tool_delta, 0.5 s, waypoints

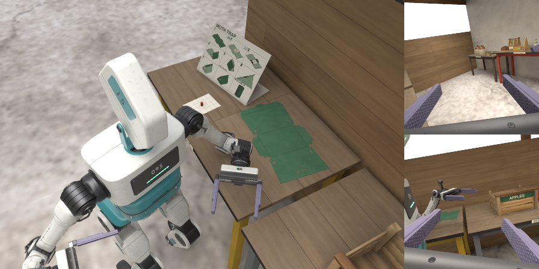R -249 977 371, 93 7 36, 32 32 -89, 128. L 99 995 520, -17 7 -98, -98 4 17, 128. Base. Camera 1284, -1 76 65, 100 1 0

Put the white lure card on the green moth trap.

R500500500500500500500 L500500499 B501500652
